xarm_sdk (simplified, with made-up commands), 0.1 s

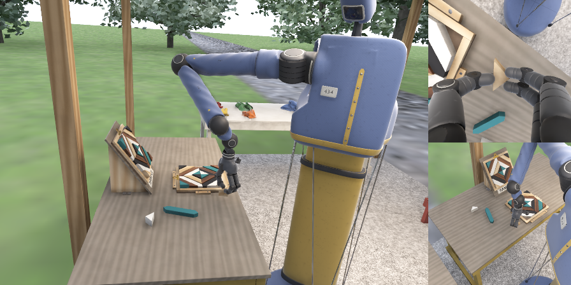R 272 -435 910, 0 0 -100, 40 92 -1, 17, tips 0 -20 158, 15 19 160, -15 19 160. Base. Camera 1479 119 1659, -83 -44 -35, -49 87 6
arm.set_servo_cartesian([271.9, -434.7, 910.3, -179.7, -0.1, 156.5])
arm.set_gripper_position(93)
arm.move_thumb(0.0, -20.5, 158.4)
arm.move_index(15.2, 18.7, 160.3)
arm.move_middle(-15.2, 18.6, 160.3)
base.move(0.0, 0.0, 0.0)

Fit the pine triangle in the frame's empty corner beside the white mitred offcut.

arm.set_servo_cartesian([220.9, -469.5, 910.0, -179.8, -0.2, 164.0])
arm.set_gripper_position(10)
arm.move_thumb(0.0, -12.0, 154.1)
arm.move_index(15.2, 11.6, 157.1)
arm.move_middle(-15.2, 11.5, 157.1)
